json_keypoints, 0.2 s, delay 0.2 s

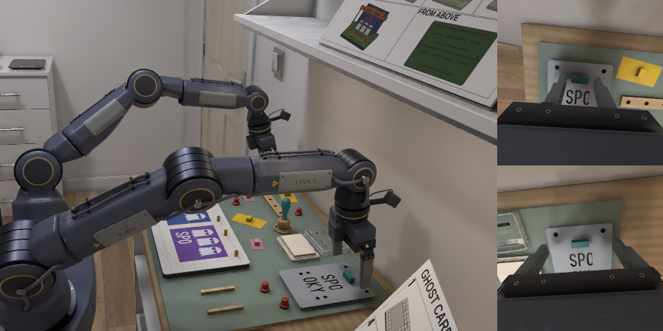R 692 -276 55, 14 0 -99, -1 -100 0, 110. L 703 260 54, 26 0 -97, -1 -100 0, 46. Base. Camera 185 -1009 626, 31 87 -39, 95 -31 7
{"right": {"points": [675.6, -275.9, 174.3, 692.8, -211.2, 55.3, 691.8, -341.2, 55.5]}, "left": {"points": [671.2, 260.0, 169.8, 702.3, 227.2, 53.9, 702.8, 292.8, 54.1]}, "base": [0.0, 0.0, 0.000]}

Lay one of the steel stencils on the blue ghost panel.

{"right": {"points": [675.8, -275.9, 174.0, 693.0, -211.2, 55.0, 691.9, -341.2, 55.2]}, "left": {"points": [671.6, 259.5, 152.0, 702.7, 226.7, 36.1, 703.1, 292.4, 36.2]}}
